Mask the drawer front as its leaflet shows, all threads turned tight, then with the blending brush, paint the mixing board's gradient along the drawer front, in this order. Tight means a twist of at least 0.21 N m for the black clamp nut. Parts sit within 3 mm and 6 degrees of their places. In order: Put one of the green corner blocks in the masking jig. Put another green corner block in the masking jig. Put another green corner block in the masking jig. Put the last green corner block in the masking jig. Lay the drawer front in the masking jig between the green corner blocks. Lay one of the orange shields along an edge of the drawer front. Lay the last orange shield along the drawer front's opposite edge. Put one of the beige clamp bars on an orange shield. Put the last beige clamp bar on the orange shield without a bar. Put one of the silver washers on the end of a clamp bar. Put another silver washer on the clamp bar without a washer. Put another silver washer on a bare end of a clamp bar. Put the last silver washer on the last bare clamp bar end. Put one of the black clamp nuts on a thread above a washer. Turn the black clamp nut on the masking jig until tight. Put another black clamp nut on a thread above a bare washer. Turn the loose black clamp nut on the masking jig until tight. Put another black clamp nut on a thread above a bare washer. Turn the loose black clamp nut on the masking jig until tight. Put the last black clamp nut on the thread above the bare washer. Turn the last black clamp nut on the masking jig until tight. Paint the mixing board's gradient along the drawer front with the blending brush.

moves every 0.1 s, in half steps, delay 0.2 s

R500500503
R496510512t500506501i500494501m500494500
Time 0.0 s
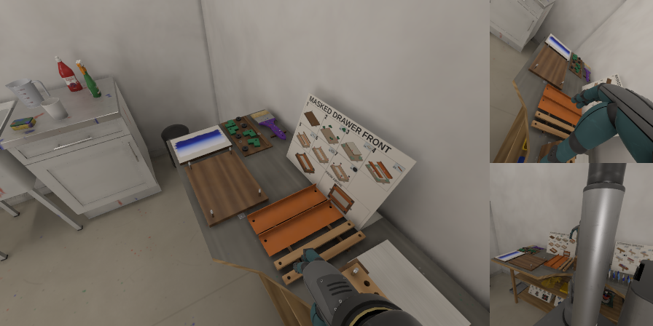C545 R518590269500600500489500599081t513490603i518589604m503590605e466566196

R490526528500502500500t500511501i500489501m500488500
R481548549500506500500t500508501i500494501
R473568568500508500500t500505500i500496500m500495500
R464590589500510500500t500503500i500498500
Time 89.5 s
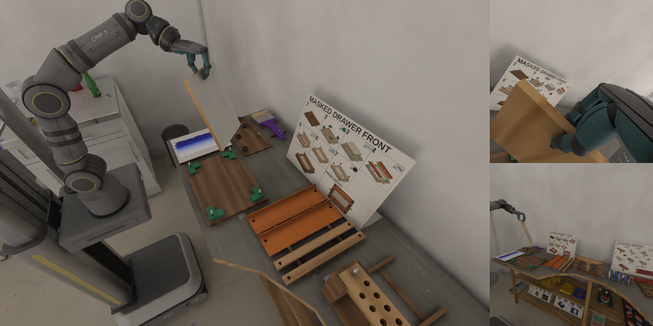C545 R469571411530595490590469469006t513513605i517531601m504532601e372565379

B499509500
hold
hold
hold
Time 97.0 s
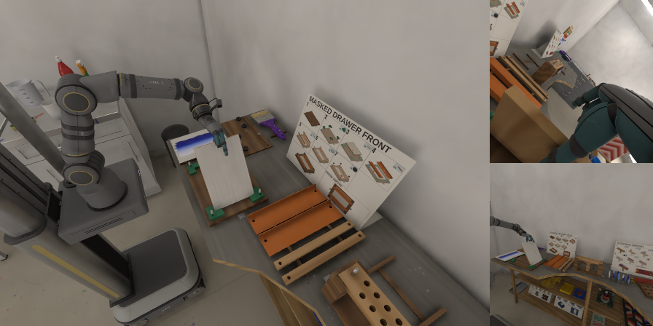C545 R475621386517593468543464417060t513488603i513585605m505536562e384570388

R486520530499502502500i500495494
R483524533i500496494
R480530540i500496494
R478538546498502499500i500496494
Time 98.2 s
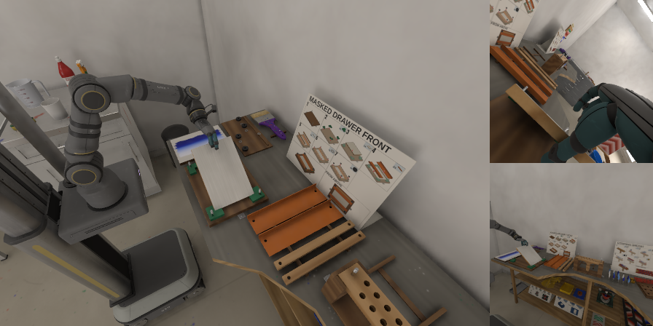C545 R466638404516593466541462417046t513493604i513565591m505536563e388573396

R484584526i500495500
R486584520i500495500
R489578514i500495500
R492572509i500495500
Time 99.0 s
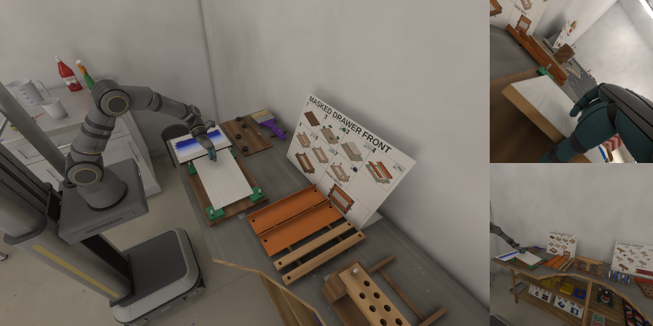C545 R461662412517592465541461417042t514491604i515553591m505536563e397581403

R501520498i501495500
Ri501495500
Ri500495500
R503506497t500503501i500500499
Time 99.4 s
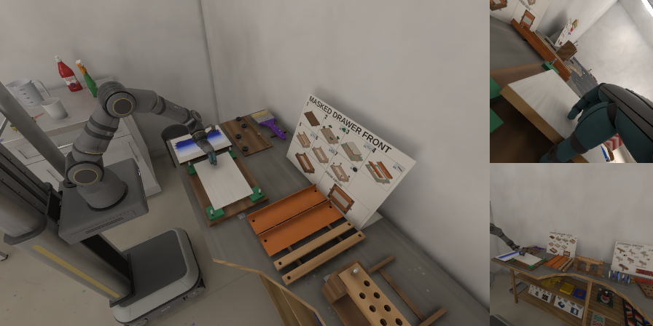C545 R460667413517592465541461417039t513491604i516548592m505536563e399583405

Rt499508502i500499499m500500499
Rt500512502i501497497m500500497
hold
Rt500512502m500500497
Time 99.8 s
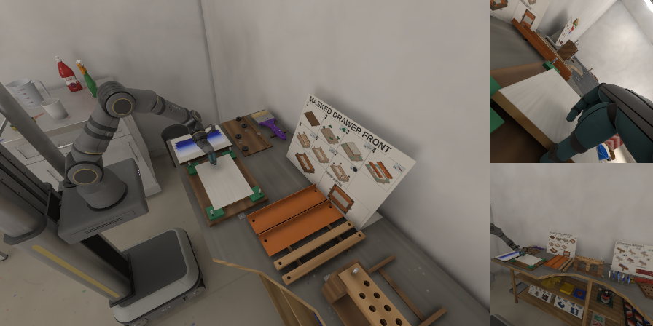C545 R460667413517593467541463417036t513492604i516545591m505536562e399583404

Rt500511502i500498500m500500497
Rt500511502
Rm500500497
Rt500511501i500499500
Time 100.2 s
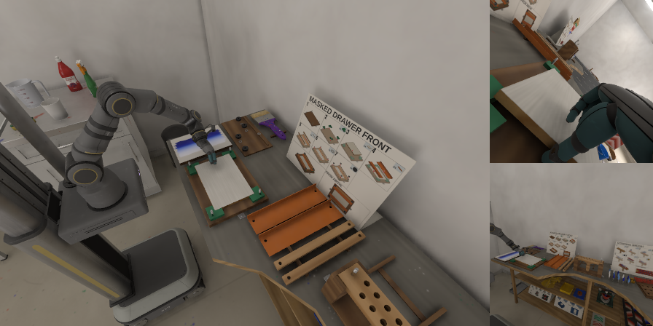C545 R460667413517593467541463417031t513495605i517541589m505537559e399583404

Ri500499500m500500497
Ri500499500
Rt500513499i500497499m500500498
Rm500501498
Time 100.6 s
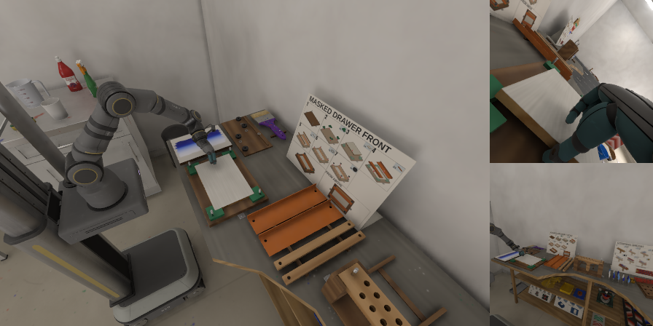C545 R460667413517593467541463417029t513496604i517540589m506537555e399583404

Rt500512498i500497499
hold
Rt500508497i500498499
R503496497t500507499i500499502
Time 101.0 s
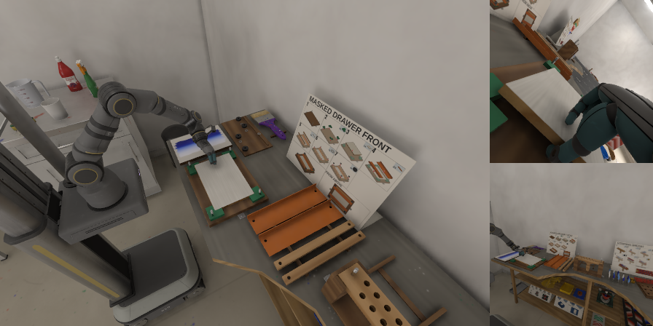C545 R460668413517593466541462417023t513502603i517537588m506537553e399584405

R500494503t500501502i498511512m500499503
R496492507t500493504i497532519m500498506
R497492510t499492503i497548516m500500506
R495494516t502495501i496545504m500500505
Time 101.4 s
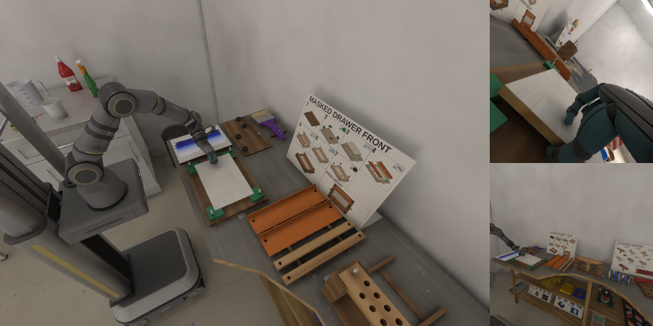C545 R460668413517592465541461417026t513500602i517539593m506537554e399584405

R493496528t499495499i497524497m500501505
R493496541i498506498
R498496550t499499500
R513498554i500499500
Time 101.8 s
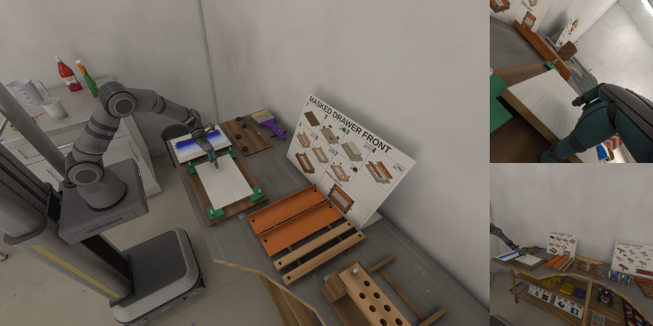C545 R459667416517592466541462417056t514493604i513586605m506537561e399584406

R534500553i500501500
R550502546
R559502538e532550521
R555500527
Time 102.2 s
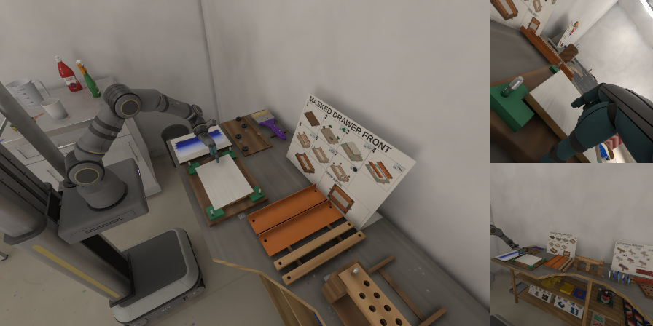C545 R461666424517592466541462417055t513493604i512583606m506537563e400587409

R544500515
R529500508
hold
hold
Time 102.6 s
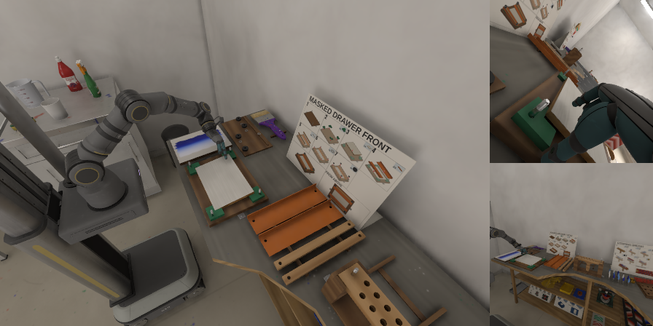C545 R469667429517592465541462417056t513493604i512585605m506537563e404594412

hold
hold
R501500498
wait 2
R504500498
R507500498
R509500495
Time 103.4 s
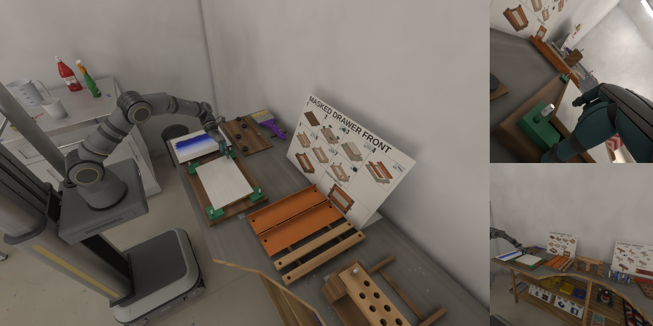C545 R470667429517592466541462417056t513493604i512585605m506537563e405596413

R508498494
R506498492
hold
R504500493
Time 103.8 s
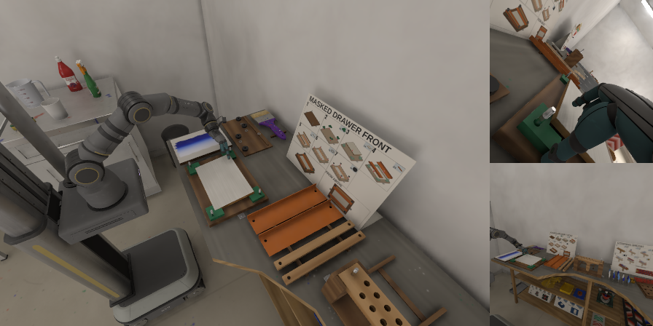C545 R471667428517592466541462417056t513493604i512585605m506537563e405596413

hold
R504500493
Rt500501500
hold
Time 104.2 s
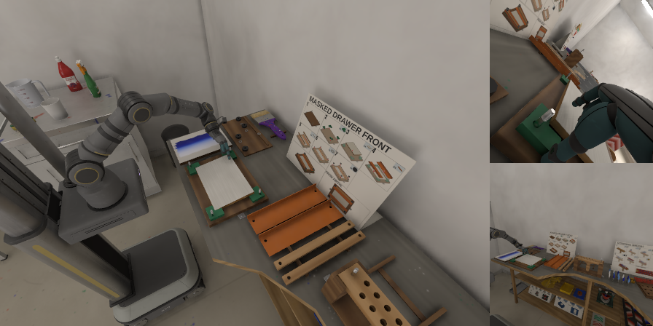C545 R472667428517592466541462417056t513492604i512585605m506537563e405596412

hold
hold
hold
hold
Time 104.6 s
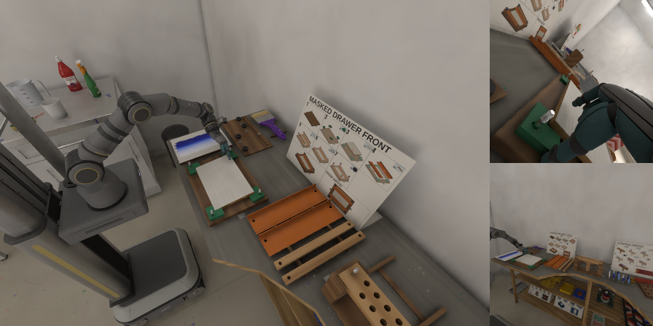C545 R472667427517592466541462417055t513493604i512585605m506537563e405596412

R499496502
R497492503
R496482505
R499472502
R504464495
R511462483
R524468458500502500500
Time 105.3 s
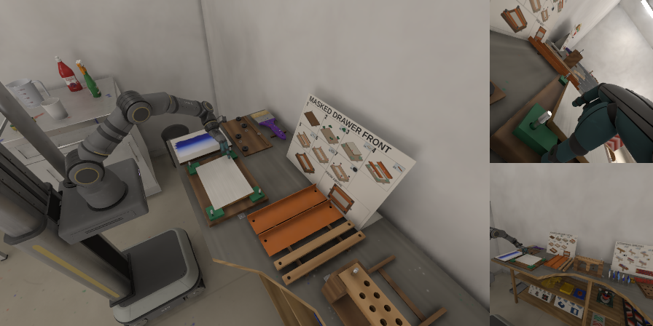C545 R472665428517592466541462417055t513493604i512585605m506537563e405595412

R542480433
R564490415
R582498406
R589504407
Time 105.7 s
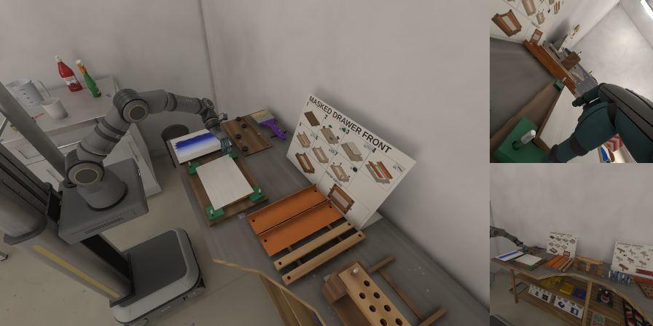C545 R474660424517592466541462417055t513493604i512585605m506537563e404592410

R584512413
R564518431e528522472
R540524450
R518522471
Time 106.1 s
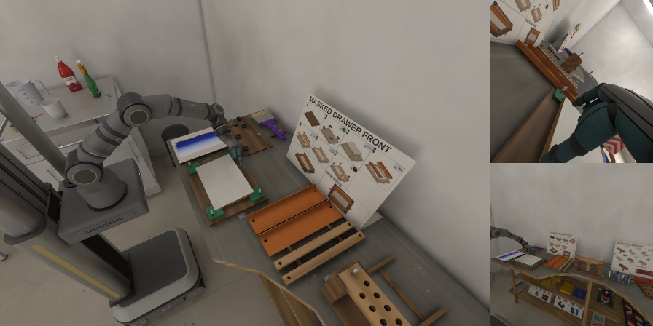C545 R487660410516592465540462417055t513493604i512585605m506537563e408594405

R504516483
R495510491
R492504494
R491502495
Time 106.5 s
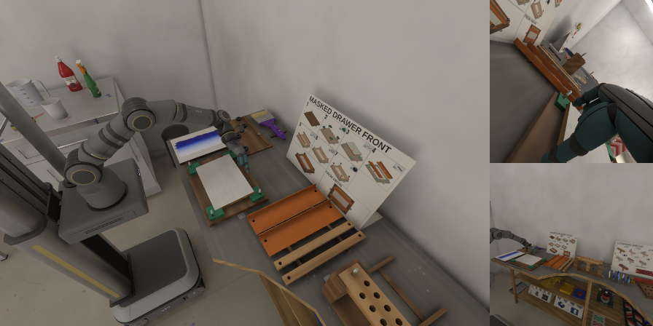C545 R491664404517592465541462417055t513493604i512585605m506537563e411596403

R493502496
R494502495
R495500496
R495500496
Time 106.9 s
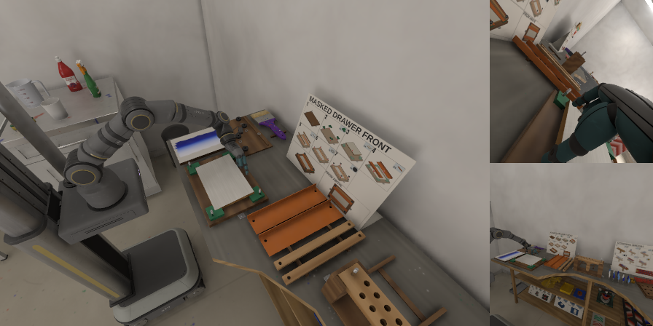C545 R490664403517592465540462417055t513493604i512585605m506537563e411595402

hold
hold
Rt498500500
hold
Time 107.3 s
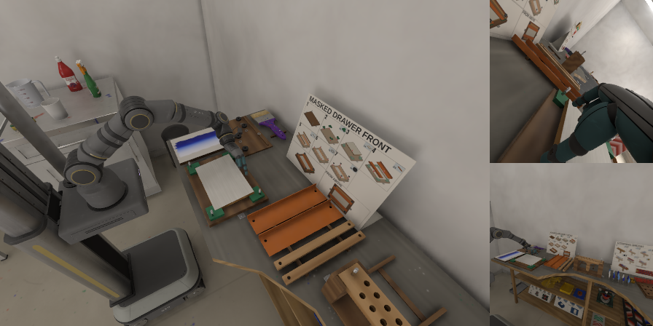C545 R490665403517592466540462417056t514493604i512585605m506537563e410595402

hold
R503484500502498501500t497500500
R505468497503498503500t497501500
R511462483512498504500
R515468466522500511500
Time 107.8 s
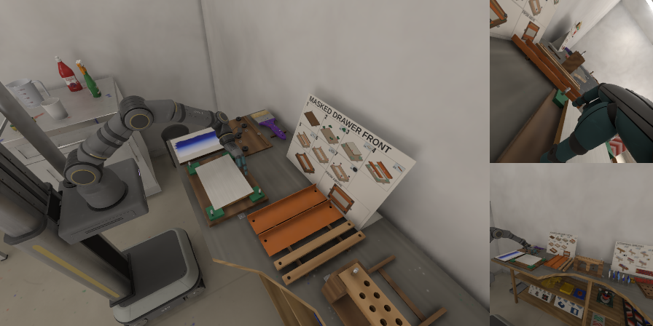C545 R490664403517592466541462417056t513492604i512585605m506537563e410594402

R519478446533500517500t500499500
R520488431542500521500t501499500
R520492421546500522500
R522496420549500522500
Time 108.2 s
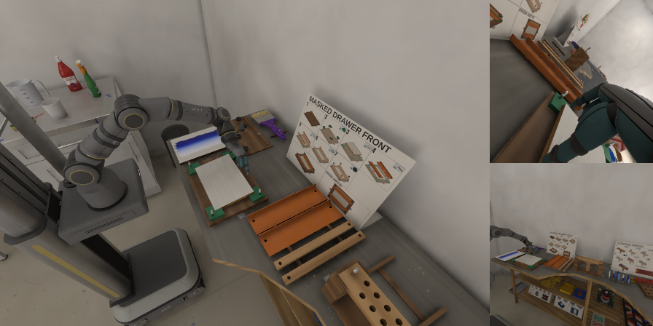C545 R492660398511596476543474413056t511493604i512585605m506537563e409591397

R521498417551500523500
R523500418551500523500
R522502420549500522500
R521506424548500521500
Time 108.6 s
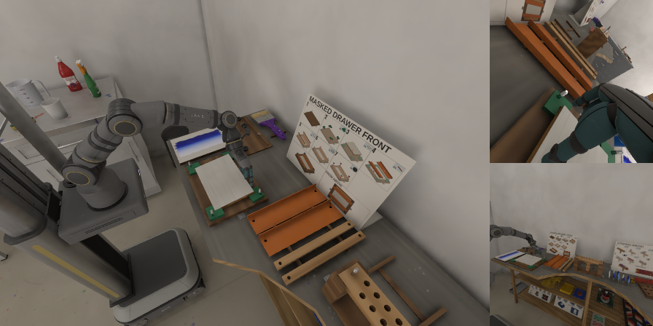C545 R494659387499600501544501410056t512493604i512585605m506537563e410588386

R515518437539500516500
R511532452530500514500
R507540469
R503542484
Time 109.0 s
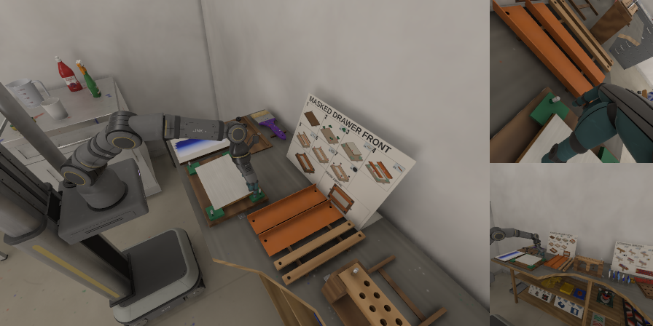C545 R497661377488596524542527413056t512493604i512585605m506537563e413592376

R499532494504500501500
R496520502e500504490
R496508507
R496502507
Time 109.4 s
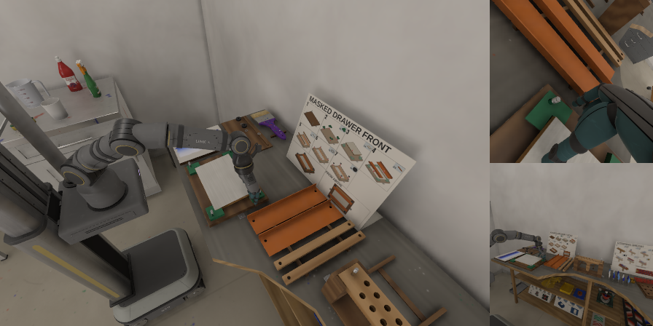C545 R497666375485594529542533415056t512493604i512585605m506537563e415596373

R496500507
R498498506
R498498506
R498500506
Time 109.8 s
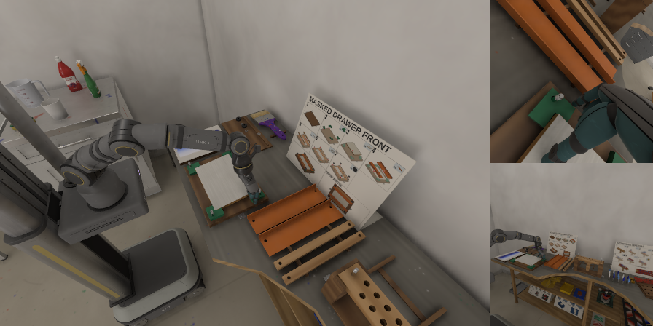C545 R497667376485594529542533415056t512493604i512585605m506537563e415596372

hold
hold
hold
hold
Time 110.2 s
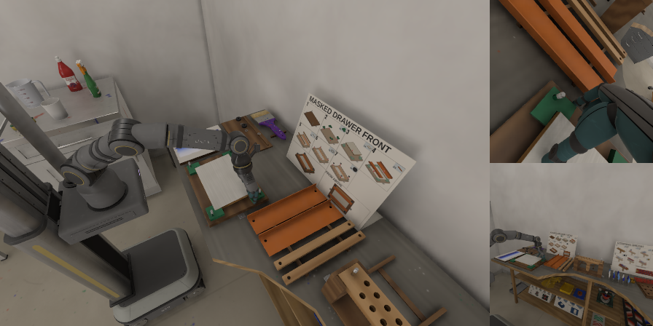C545 R497667377485594529542533415056t512493604i512586605m506537563e415595372

hold
hold
hold
R499500502
Ri501499500
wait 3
Ri500503499
